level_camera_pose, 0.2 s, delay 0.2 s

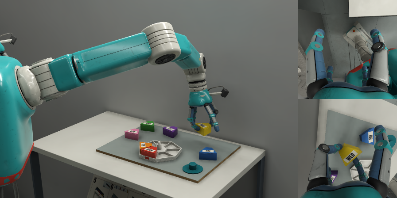R 175 529 1324, 16 98 -12, -91 10 -41, 38, tips 0 -25 123, 80 0 120, 0 26 123, -81 0 119. L -530 340 1357, -1 100 0, 100 1 10, 126, tips 0 73 123, 73 0 123, 0 -73 123, -73 0 123. Base. Camera 621, -1 31 95, 100 3 0
R544632581516598488409510459038t500500500i500500500m500500500r500500500 L368585589499600500600501510126t500500500i500500500m500500500r500500500 B500500500

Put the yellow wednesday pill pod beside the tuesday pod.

R515632581503598480407510536024t500505498i500500501m500492497r501500501 L367585589
